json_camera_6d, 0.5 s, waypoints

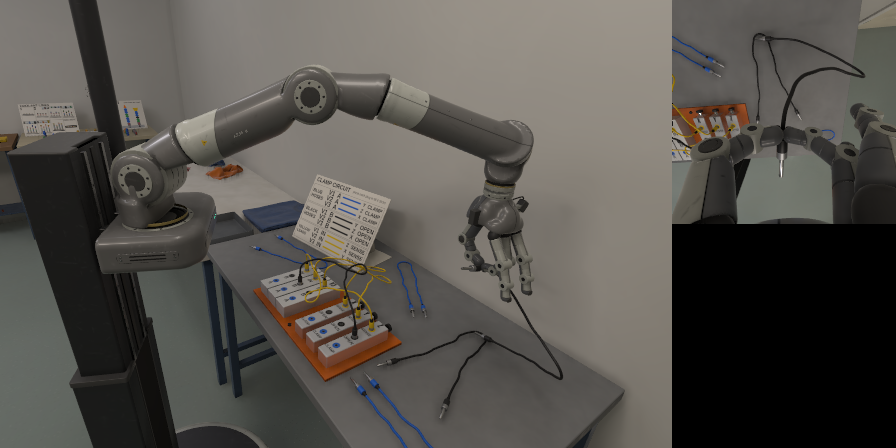R 334 100 865, -2 91 41, 44 38 -81, 0, tips 0 -13 158, 30 95 176, 0 9 161, -30 95 176. Base. Camera 1619, 3 -91 -41
{"arm": {"position": [0.334, 0.100, 0.865], "rotation": [0.898, -0.164, 0.409, 0.440, 0.378, -0.815], "gripper": 0.000, "thumb": [0.000, -0.013, 0.158], "index": [0.030, 0.095, 0.176], "middle": [0.000, 0.009, 0.161], "ring": [-0.030, 0.095, 0.176]}, "base": [0.000, 0.000, 0.000]}

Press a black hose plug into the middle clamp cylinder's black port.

{"arm": {"position": [0.333, 0.099, 0.865], "rotation": [0.898, -0.165, 0.408, 0.440, 0.377, -0.815], "gripper": 0.000, "thumb": [0.000, 0.003, 0.147], "index": [0.030, 0.095, 0.176], "middle": [0.000, -0.018, 0.141], "ring": [-0.030, 0.095, 0.176]}, "base": [0.000, 0.000, 0.000]}
